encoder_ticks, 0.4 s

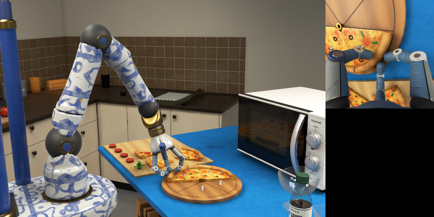R joints 1 16 13 132 -46 32 -79, 432 -8 29, 20 -29 -94, -61 71 -35, 22, tips 0 -24 132, 14 10 131, -13 10 131. Torso joints 587. Base. Camera -163 -1212 579, 41 88 -22, 90 -43 -2
2057,2225,2199,3555,1528,2416,1146,22,0,-24,132,14,10,131,-13,10,131,587,0,0,2048

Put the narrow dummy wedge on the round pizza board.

2149,2123,2279,3545,1752,2433,784,38,0,-28,132,23,14,133,-23,14,133,587,0,0,2048
